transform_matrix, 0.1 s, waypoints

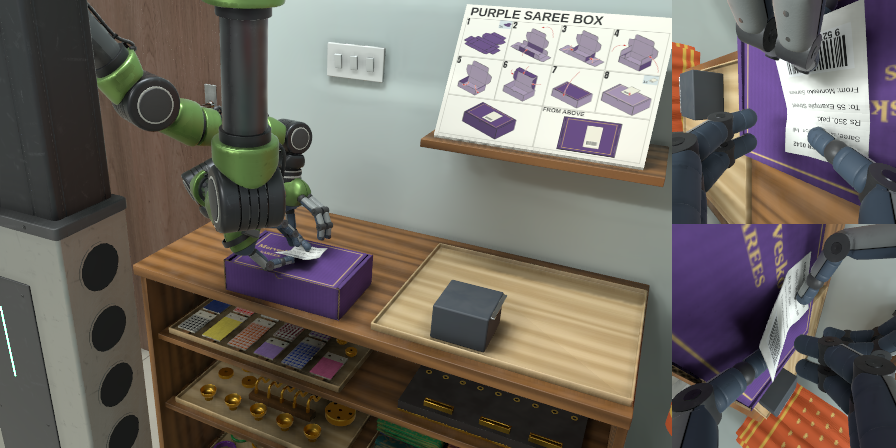R 421 -101 110, 66 -58 -49, 61 3 79, 19, tips 0 -20 146, 12 17 146, -12 17 146. L 496 -121 109, -30 -64 -71, 9 72 -69, 42, tips 0 29 145, 12 -31 147, -12 -30 147. Base. Camera -649 -695 715, 83 38 -41, 42 -90 3
right matrix: 0.440 0.612 0.657 0.421 0.816 0.032 -0.577 -0.101 -0.374 0.790 -0.486 0.110; gripper: 0.019; thumb: 0.000 -0.020 0.146; index: 0.012 0.017 0.146; middle: -0.012 0.017 0.146
left matrix: -0.949 0.091 -0.301 0.496 0.272 0.719 -0.640 -0.121 0.158 -0.689 -0.707 0.109; gripper: 0.042; thumb: 0.000 0.029 0.145; index: 0.012 -0.031 0.147; middle: -0.012 -0.030 0.147
base: 0.000 0.000 0.000

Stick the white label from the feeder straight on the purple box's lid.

right matrix: 0.441 0.615 0.653 0.393 0.814 0.033 -0.580 -0.102 -0.379 0.788 -0.486 0.111; thumb: 0.000 -0.019 0.145; index: 0.012 0.016 0.146; middle: -0.012 0.016 0.146
left matrix: -0.953 0.080 -0.291 0.495 0.258 0.719 -0.645 -0.119 0.158 -0.690 -0.706 0.102; gripper: 0.071; thumb: 0.000 0.058 0.145
